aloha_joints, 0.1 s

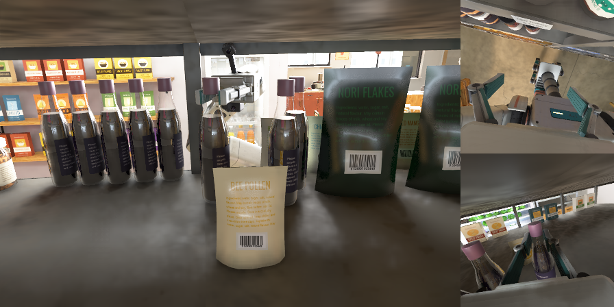R joints 155 62 -111 92 76 -75 71, 617 -557 1662, 93 -36 -1, -36 -93 0, 30. L joints 152 38 -97 98 -95 147 -172, 327 217 1437, 0 0 -100, 0 -100 0, 144. Torso joints 366. Camera 1150 -567 1725, -95 7 -31, 8 100 -2
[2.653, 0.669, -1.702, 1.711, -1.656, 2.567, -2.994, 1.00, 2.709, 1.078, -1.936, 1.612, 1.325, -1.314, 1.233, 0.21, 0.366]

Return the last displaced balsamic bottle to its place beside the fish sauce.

[2.654, 0.669, -1.701, 1.712, -1.656, 2.567, -2.993, 1.00, 2.719, 1.115, -1.919, 1.656, 1.354, -1.298, 1.200, 0.19, 0.366]
